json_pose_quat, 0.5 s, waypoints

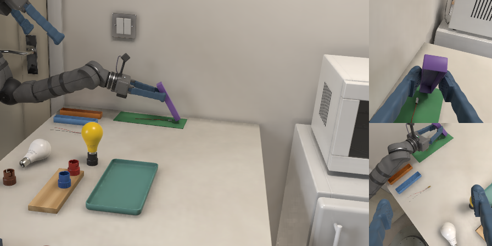R 419 -92 356, 44 52 -73, 75 -66 -3, 124. L 749 202 107, 97 3 -24, 3 -100 0, 29. Camera 743 -1368 597, 6 93 -35, 100 -4 7
{"right": {"position": [0.419, -0.092, 0.356], "rotation": [0.163, -0.851, -0.376, -0.328], "gripper": 0.124}, "left": {"position": [0.749, 0.202, 0.107], "rotation": [0.010, -0.788, -0.011, -0.616], "gripper": 0.029}}

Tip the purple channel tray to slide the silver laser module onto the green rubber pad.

{"left": {"position": [0.720, 0.148, 0.134], "rotation": [-0.287, -0.746, -0.181, -0.574], "gripper": 0.000}}
